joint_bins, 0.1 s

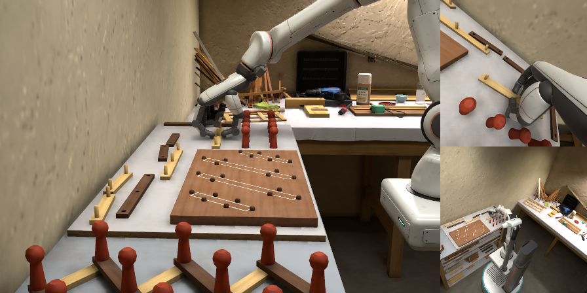R joints 26 12 109 24 34 -59, 631 -191 13, 0 -1 -100, 100 1 0, 5, tips 25 47 154, 26 84 156, 9 62 102, -14 57 91, -30 56 82. Torso joints 402. Base. Camera 543 1243 363, 5 -97 -25, -100 -5 -1

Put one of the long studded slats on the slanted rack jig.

128 127 127 125 131 130 0 128 129 128 128 127 128 128 128 127 128 128 126 128 129 126 128 128 128 128
